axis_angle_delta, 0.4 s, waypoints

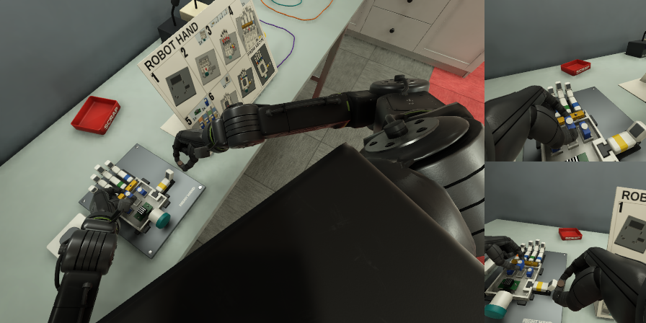R 392 -75 124, -6 54 -84, 99 11 0, 10, tips 12 24 104, 13 54 105, 5 38 53, -8 35 47, -18 35 43. L 429 73 59, 24 -52 -82, -92 -38 -3, 9, tips 13 -24 104, 14 -55 105, 5 -38 52, -9 -35 47, -18 -35 43. Base. Camera 103 -39 619, 37 -27 -89, -59 -81 0

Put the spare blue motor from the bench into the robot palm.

right position: 0.0 0.0 0.0; gripper: 0.0; thumb: 0.2 1.2 -0.3; index: 0.1 -1.1 -0.3; middle: 0.0 0.0 0.0; ring: -0.1 0.1 -0.1; little: 0.0 -0.1 0.1
left position: -0.2 0.0 -1.1; rotation: -0.52 0.57 -0.63 0.1; gripper: 0.0; thumb: 0.1 -1.1 -0.3; index: 0.1 1.0 -0.3; middle: 0.0 0.0 0.0; ring: 0.0 0.0 0.0; little: 0.0 0.0 0.0
base: 0.0 0.0 0.0
